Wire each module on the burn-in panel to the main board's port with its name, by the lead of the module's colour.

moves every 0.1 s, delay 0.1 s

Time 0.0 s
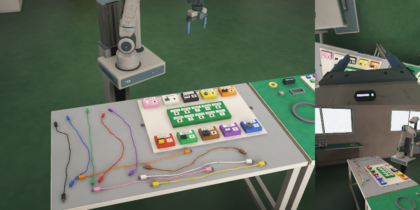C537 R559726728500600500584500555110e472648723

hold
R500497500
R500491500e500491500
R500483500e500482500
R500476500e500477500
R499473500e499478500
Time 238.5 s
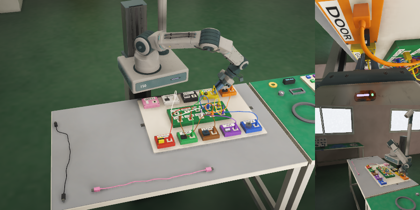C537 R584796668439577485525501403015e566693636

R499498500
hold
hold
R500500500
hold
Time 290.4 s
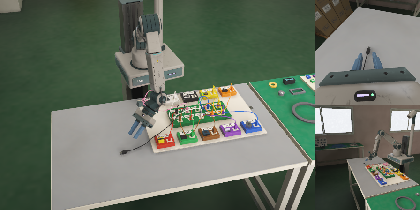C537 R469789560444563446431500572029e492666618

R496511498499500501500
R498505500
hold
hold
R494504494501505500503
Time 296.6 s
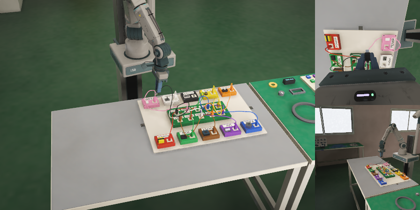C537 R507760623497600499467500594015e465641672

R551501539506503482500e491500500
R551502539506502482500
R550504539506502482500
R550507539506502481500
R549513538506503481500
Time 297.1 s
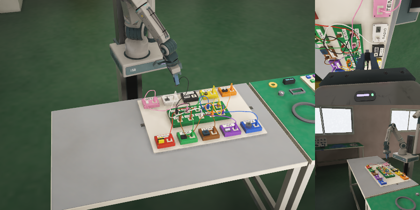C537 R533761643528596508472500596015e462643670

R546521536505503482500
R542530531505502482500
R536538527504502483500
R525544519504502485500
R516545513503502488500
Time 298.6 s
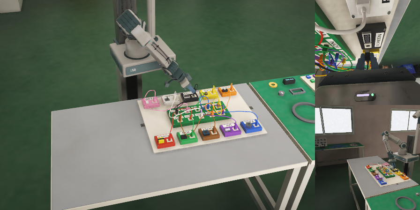C537 R554789659560578515476500597015e466672642

R500504502
R500508503501500500500
R500508503
R500506500
R500505500
R500505500
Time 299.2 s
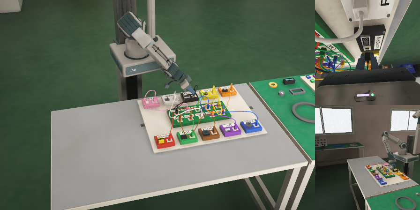C537 R554792660561578515476499597015e467675640

R500505500
R500505500
R500504500
hold
hold
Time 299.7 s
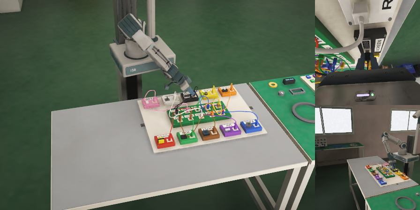C537 R554794660561578515476499597015e467677639

hold
R500506500
R500511500
R500513500
R501513500
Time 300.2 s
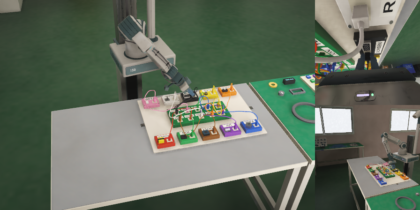C537 R554796660562577515476500597015e467679638

R501512500
hold
hold
R501506500
R501500500
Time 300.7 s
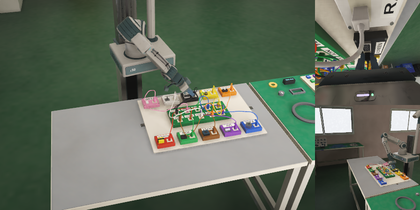C537 R554796660562577515476500597015e466680637

R501499500
hold
R500498500
hold
R500500500500500500500
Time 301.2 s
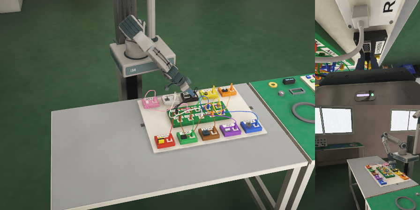C537 R554796660560579515476499597015e468678638

hold
hold
hold
R500500500500500500514
hold
hold
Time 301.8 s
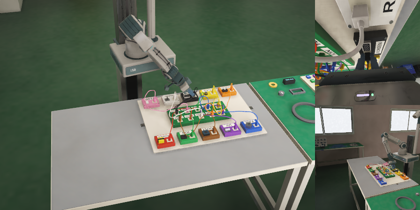C537 R554796660560579515476499597024e469678638

hold
R499500500
R495493499500500499500
R489484497
R481472495
R475464494
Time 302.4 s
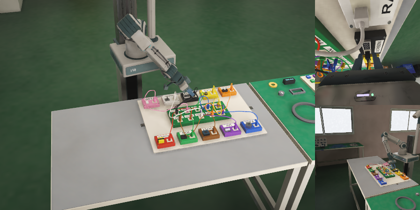C537 R551791659561578515476499597029e461674641

R473459494499500503500
R474457494498500507500
R479455496498500511500
R482454497497500512537
R488452497497500513500
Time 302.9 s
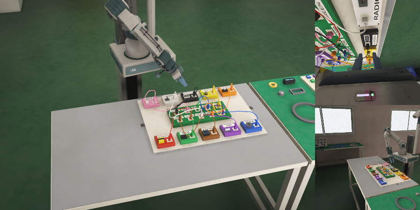C537 R538769656552585513477500597029e451651662

R494452498497500513500
R500454499498500512500
R503457500498500510500
R503463501499500506500
R503472501499500503500
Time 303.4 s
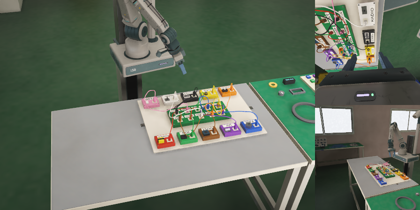C537 R536746655533594508477500597066e457635685

R502484500
hold
hold
R500500500
hold
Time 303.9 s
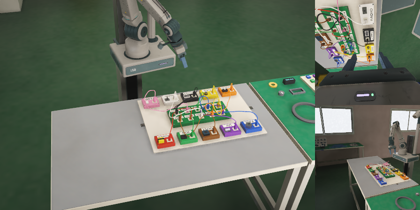C537 R537740656532594508477500597066e457633689

hold
hold
hold
hold
hold
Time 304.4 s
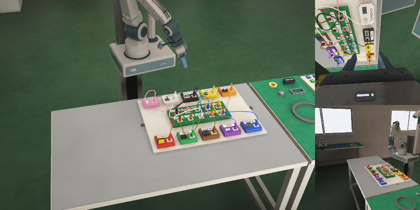C537 R537740656532594508477500597066e457633689

hold
hold
hold
hold
hold
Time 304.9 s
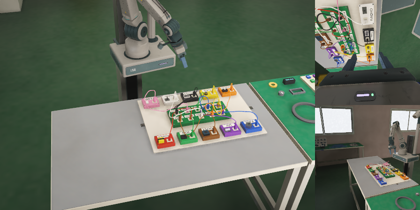C537 R537740656532594508477500597066e457633689

done
